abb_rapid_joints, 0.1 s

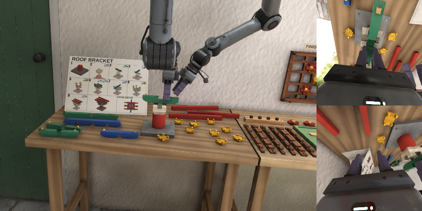R joints 35 45 -85 96 -23 -21 49, 391 -113 144, 26 46 -85, -87 48 0, 46. L joints -9 5 -32 101 -43 -91 -51, 271 31 165, 0 0 -100, 81 -58 0, 19. Torso joints 775. Base. Camera -670 707 508, 79 -53 -32, -54 -84 7
T_ROB_R: MoveAbsJ [35.2,45.1,-85.0,95.6,-22.5,-20.7,48.7], vmax, fine, tool0;
T_ROB_R: g_MoveTo 45.7;
T_ROB_L: MoveAbsJ [-9.4,4.5,-31.7,101.2,-42.7,-91.4,-50.8], vmax, fine, tool0;
T_ROB_L: g_MoveTo 18.9;
Set_torso [774.8];
Set_base [0.0,0.0,0.0];

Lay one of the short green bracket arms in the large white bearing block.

T_ROB_L: MoveAbsJ [-9.1,5.0,-32.1,100.7,-42.5,-90.8,-50.5], vmax, fine, tool0;
T_ROB_L: g_MoveTo 0.0;
Set_base [-0.2,-0.2,0.0];
